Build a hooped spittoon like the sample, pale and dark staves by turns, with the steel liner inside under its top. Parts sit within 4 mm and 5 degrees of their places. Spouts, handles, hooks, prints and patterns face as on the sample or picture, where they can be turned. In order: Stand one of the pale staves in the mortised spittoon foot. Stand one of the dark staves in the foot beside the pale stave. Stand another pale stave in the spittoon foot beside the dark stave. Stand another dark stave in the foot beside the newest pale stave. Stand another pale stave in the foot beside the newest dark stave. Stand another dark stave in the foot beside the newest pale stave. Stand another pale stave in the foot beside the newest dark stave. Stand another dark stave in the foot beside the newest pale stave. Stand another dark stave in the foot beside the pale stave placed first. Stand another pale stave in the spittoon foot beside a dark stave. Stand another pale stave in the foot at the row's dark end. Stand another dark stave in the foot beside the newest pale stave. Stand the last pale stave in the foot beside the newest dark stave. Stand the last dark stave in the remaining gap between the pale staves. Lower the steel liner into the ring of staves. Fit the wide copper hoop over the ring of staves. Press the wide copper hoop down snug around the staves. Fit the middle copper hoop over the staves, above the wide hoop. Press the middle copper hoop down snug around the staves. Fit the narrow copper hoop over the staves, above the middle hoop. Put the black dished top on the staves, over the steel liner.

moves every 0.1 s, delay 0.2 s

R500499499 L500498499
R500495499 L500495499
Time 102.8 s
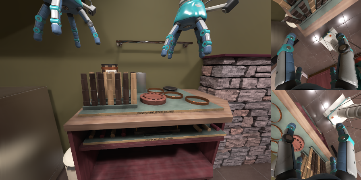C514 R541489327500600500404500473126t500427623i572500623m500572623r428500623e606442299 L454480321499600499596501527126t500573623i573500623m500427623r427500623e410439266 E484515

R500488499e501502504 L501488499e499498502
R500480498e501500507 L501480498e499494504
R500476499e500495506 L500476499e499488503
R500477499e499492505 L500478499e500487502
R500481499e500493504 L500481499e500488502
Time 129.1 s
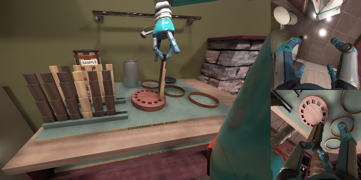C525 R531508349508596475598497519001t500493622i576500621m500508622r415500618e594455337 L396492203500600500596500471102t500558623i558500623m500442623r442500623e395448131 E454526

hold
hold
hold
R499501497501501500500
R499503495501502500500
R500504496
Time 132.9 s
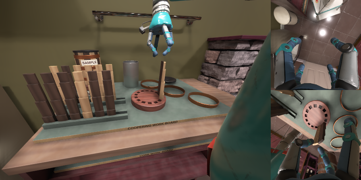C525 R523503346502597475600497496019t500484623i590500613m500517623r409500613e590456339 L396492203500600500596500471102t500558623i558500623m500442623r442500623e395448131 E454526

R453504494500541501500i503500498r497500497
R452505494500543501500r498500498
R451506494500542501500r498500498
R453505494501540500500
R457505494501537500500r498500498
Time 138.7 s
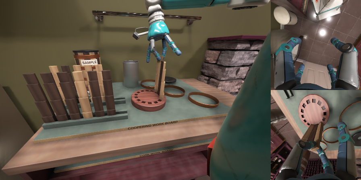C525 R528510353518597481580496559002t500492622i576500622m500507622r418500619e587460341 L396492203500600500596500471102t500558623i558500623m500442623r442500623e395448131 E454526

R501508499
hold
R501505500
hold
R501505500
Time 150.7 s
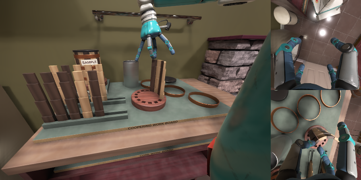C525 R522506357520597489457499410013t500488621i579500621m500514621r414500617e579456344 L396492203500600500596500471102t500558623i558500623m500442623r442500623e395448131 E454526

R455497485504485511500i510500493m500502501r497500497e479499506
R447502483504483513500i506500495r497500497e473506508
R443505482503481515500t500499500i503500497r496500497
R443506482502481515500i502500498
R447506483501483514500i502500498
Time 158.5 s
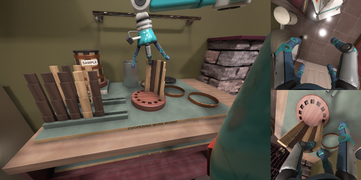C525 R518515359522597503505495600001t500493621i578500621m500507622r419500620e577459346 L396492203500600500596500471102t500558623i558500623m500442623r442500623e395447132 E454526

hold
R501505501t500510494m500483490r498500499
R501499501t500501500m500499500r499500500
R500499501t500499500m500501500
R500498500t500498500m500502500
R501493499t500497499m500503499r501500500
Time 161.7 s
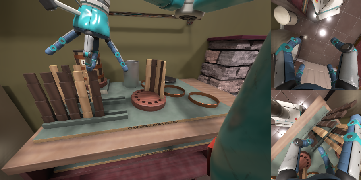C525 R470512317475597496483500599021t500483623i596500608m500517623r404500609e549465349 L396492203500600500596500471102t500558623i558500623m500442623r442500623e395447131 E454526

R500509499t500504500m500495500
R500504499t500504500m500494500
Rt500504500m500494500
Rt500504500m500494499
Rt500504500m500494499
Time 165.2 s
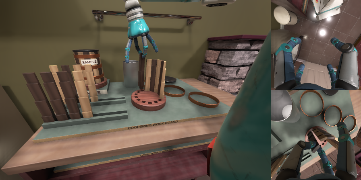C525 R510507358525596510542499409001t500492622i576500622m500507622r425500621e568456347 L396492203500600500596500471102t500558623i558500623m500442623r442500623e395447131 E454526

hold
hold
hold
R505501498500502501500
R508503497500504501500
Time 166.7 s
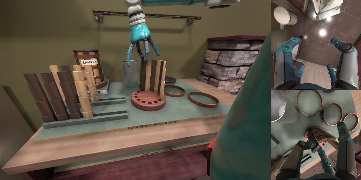C525 R512511357524597510539499408001t500492622i576500622m500507622r425500621e571458347 L396492203500600500596500471102t500558623i558500623m500442623r442500623e395447131 E454526

R501504500
R501505500
R501508500
R501511500
R502515500
R502518501
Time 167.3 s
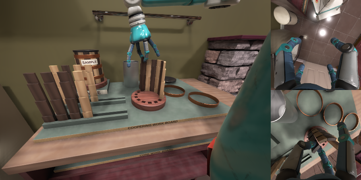C525 R512512357523597509539499408001t500492622i576500622m500507622r425500621e571458347 L396492203500600500596500471102t500558623i558500623m500442623r442500623e395447131 E454526

R503519501
R503520501
R503518501
hold
hold
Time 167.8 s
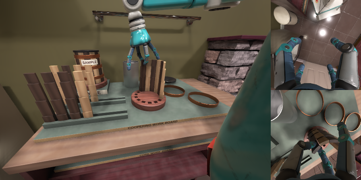C525 R512515357523597510539500408001t500493621i576500622m500507621r425500621e571459347 L396492203500600500596500471102t500558623i558500623m500442623r442500623e395447132 E454526

R501506500t500510494m500483490
R501499500t500501500m500499500
R501499501t500499500m500501500
R501499500t500498500m500502500
R501493499t500497499m500503499
R500485499t500494500i506500497m500506500r494500497
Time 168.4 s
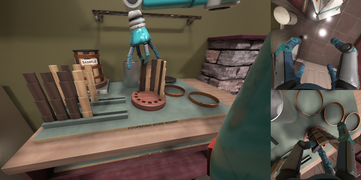C525 R512514357524597509539499408005t500491622i576500622m500510622r425500621e571459347 L396492203500600500596500471102t500558623i558500623m500442623r442500623e395447131 E454526

R498476498500497500500t500493501i511500494r487500493
R496472496500492500500t500496501i514500491m500505501r487500493
R491476491500484500500t500498501i512500491r487500491
R485484486501475500500i510500492r490500493
R480492481501466500500i507500494
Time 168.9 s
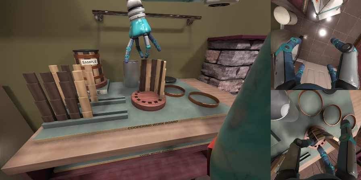C525 R511504356523597511547499412018t500484622i587500616m500516622r413500615e569455346 L396492203500600500596500471102t500558623i558500623m500442623r442500623e395447131 E454526

R477497478500460501500r496500497e488499502
R475501476500457501500i503500498e486500502
R475502476500457500500e484501502
R475502477500457500500e486502502
R475502477500457501500
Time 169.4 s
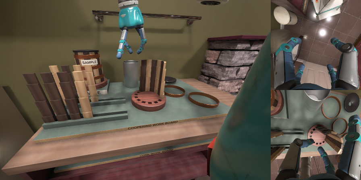C525 R498503345510597524592499462020t500483623i596500608m500516623r404500609e562455348 L396492203500600500596500471102t500558623i558500623m500442623r442500623e395447131 E454526

R476503477500457501500
R476503477499456500500
R475503477499456500500
R475502477500457501500
R475502478500457501500
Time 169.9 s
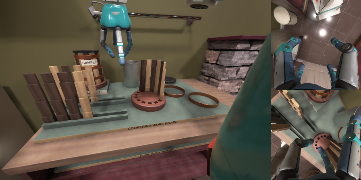C525 R484505333490597523591499541020t500483623i596500608m500516623r404500609e554458348 L396492203500600500596500471102t500558623i558500623m500442623r442500623e395447131 E454526

R475503478500457501500
R475503478500456500500e484506500
R475503478500457500500e481507499
R476503480500459501500e480508498
R479504482500464501500
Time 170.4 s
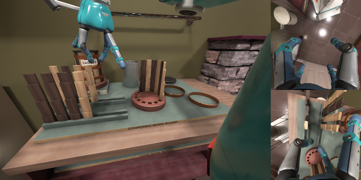C525 R469507322476597509533499594020t500483623i596500608m500516623r404500609e545462348 L396492203500600500596500471102t500558623i558500623m500442623r442500623e395447131 E454526

R485504488500474500500
R491503493500483500500
R496501497500492500500
hold
hold
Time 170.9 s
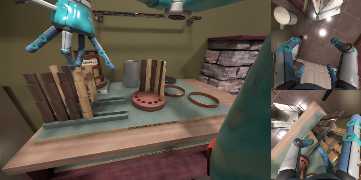C525 R460509315475597496483500599020t500483623i596500608m500516623r404500609e538465347 L396492203500600500596500471102t500558623i558500623m500442623r442500623e395447131 E454526

hold
R501502500
R501506500
R502510500500499500500
R502513500t500504500m500497500
R502511500500499501500t500505500m500496500
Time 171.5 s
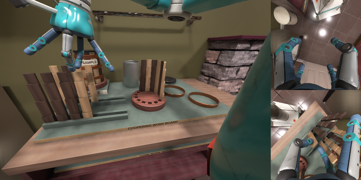C525 R460511315475597496483500599020t500483623i596500608m500516623r404500609e538467348 L396492203500600500596500471102t500558623i558500623m500442623r442500623e395447131 E454526

R501507499t500505500
R501503499500499500500t500505500m500496500
Rt500505500m500496500
Rt500505500m500496500
Rt500505500m500495500
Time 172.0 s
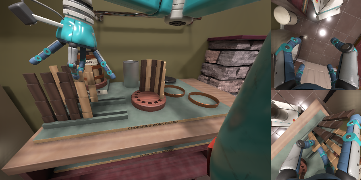C525 R461516315474597495481500598009t500490623i596500608m500512623r404500609e539469348 L396492203500600500596500471102t500558623i558500623m500442623r442500623e395447131 E454526

Rt500504498m500494497
R500498500t500512492i498500502m500481488r502500502
R500493500t500519485i495500504m500471477r505500504
R501486500501501500500t500521483i493500505m500470475r507500506
R503480501501504500500t500521484i494500504m500470476
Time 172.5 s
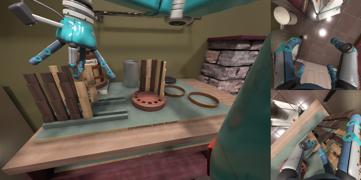C525 R461516315475597495481500598003t500493623i595500609m500509623r405500610e539469348 L396492203500600500596500471102t500558623i558500623m500442623r442500623e395447131 E454526

R506477504500508500500i495500504r505500504
R512479509500517500500t500520485i494500504r505500503
R517486514500526500500r504500503
R522491518500535500500i494500504
R524496520500539500500i494500503r504500502
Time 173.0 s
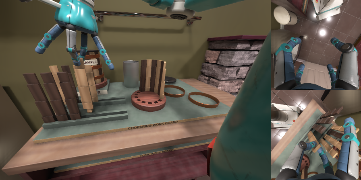C525 R464506318474597501500499600001t500494622i586500616m500509622r414500617e543463348 L396492203500600500596500471102t500558623i558500623m500442623r442500623e395447131 E454526

R526498521500541499500i494500503r501500501
R526499521500541499500
R525499521500542500500t500520486i496500502r502500501e517490499
R525499521500542500500r501500501e516492499
R525499522500542500500
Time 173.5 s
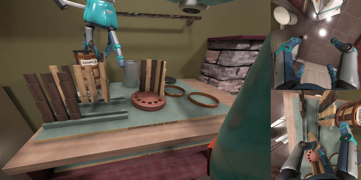C525 R478505329482597518567499574001t500494622i578500620m500509622r415500618e554458348 L396492203500600500596500471102t500558623i558500623m500442623r442500623e395447131 E454526

R526500522500542499500r501500500
R526500522500542499500r499500500
R525500522500541499500
R525500522501542500500r502500501
R525500522501541500500
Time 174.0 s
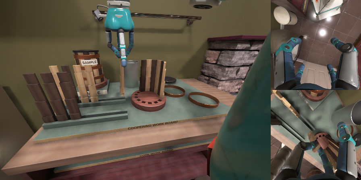C525 R492505341500597525600499505002t500494622i576500622m500509622r417500619e562457348 L396492203500600500596500471102t500558623i558500623m500442623r442500623e395447131 E454526

R522502520500537500500
R519504517500531499500
R514503512500522499500r502500501
R508502507500514500500
R504501502
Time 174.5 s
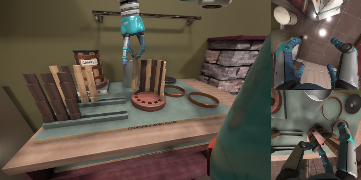C525 R504507352516597520582499442002t500494622i576500622m500509622r420500620e567458347 L396492203500600500596500471102t500558623i558500623m500442623r442500623e395447131 E454526

R502499500501502500500
hold
hold
hold
hold
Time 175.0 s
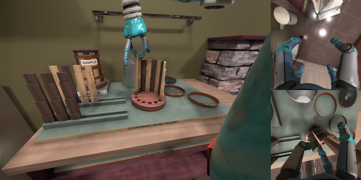C525 R506508353518596519576499435002t500494622i576500622m500509622r421500621e568458347 L396492203500600500596500471102t500558623i558500623m500442623r442500623e395447131 E454526

hold
R502501501499499500500
R504502502
R504503502
R502503500500499501500e503498499
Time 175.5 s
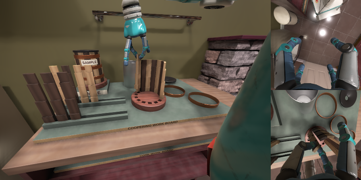C525 R506508353518597519577499436002t500494622i576500622m500509622r421500621e569458347 L396492203500600500596500471102t500558623i558500623m500442623r442500623e395447131 E454526

R500503500
R500503499500500500500
R501506499
R501509499
hold
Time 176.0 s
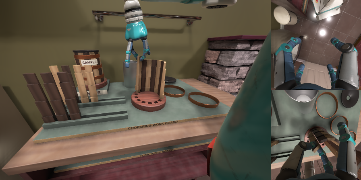C525 R506510354517597519577499436001t500494622i576500622m500509622r421500621e569458347 L396492203500600500596500471102t500558623i558500623m500442623r442500623e395447131 E454526

hold
hold
R502510500
R502511500
R502513500
R501514500
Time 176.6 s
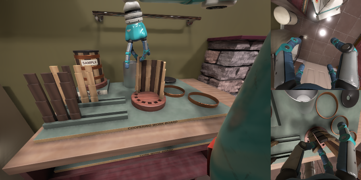C525 R506511354517597520577500436001t500494622i576500622m500509622r421500621e569458347 L396492203500600500596500471102t500558623i558500623m500442623r442500623e395447132 E454526

hold
R502514500
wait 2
R502509500
R502505500
R501500500
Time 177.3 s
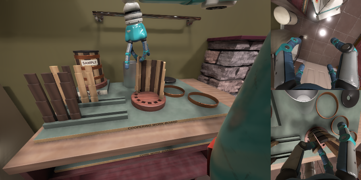C525 R506511354517597520577500436001t500494622i576500622m500509621r421500621e569458347 L396492203500600500596500471102t500558623i558500623m500442623r442500623e395447132 E454526

R501494500
R498493499t500521485r502500501
R496493498
R496496498
hold
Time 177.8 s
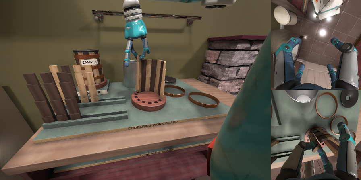C525 R506509353517597519577499436001t500493622i576500622m500509622r422500621e568457347 L396492203500600500596500471102t500558623i558500623m500442623r442500623e395447131 E454526

hold
hold
hold
hold
hold
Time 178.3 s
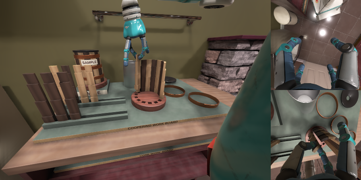C525 R505508353517597519577499436001t500493622i576500622m500509622r423500621e567457347 L396492203500600500596500471102t500558623i558500623m500442623r442500623e395447131 E454526

R504499500501500502500
R507500501502500503500
R506502501502500502500
R502503500
R500503499
R500504499
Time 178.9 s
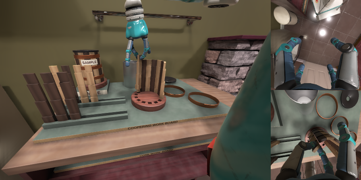C525 R507509354514597521577502436001t500493622i576500622m500509622r423500621e570457347 L396492203500600500596500471102t500558623i558500623m500442623r442500623e395447131 E454526

R501506499
R501507499
hold
R500505500
hold
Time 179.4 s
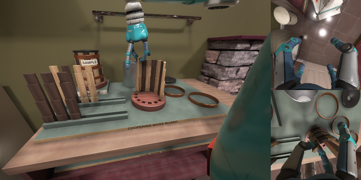C525 R507511354514597521577503436001t500494622i576500622m500509622r423500621e570458347 L396492203500600500596500471102t500558623i558500623m500442623r442500623e395447131 E454526

hold
R502507500
R502511501
R502514501
R502517500
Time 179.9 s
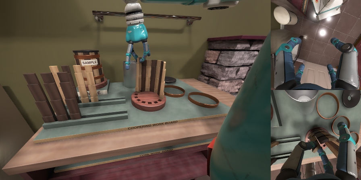C525 R506512354514597522577503436001t500494622i576500622m500508621r423500621e570459347 L396492203500600500596500471102t500558623i558500623m500442623r442500623e395447131 E454526

R502518500
R502517501
R502514501
hold
hold
